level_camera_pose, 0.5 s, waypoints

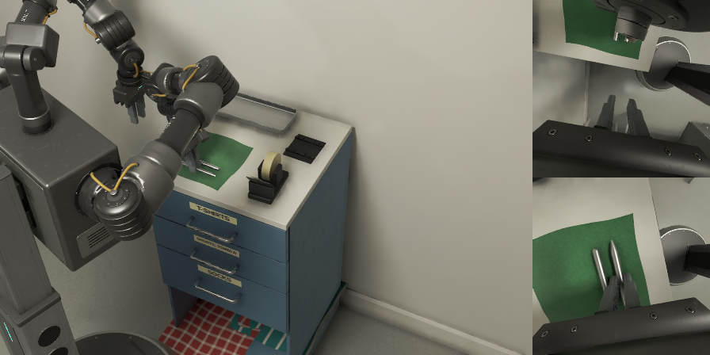R -231 1426 1547, 17 98 -10, -50 0 -87, 11. L -384 1301 1620, 0 100 0, -49 0 -87, 22. Base. Camera 1441, -2 69 72, 100 2 0
R442856637517598490450500413011 L404825655500600500451500413022 B500500500

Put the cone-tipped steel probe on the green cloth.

R442857637517598490450500413024
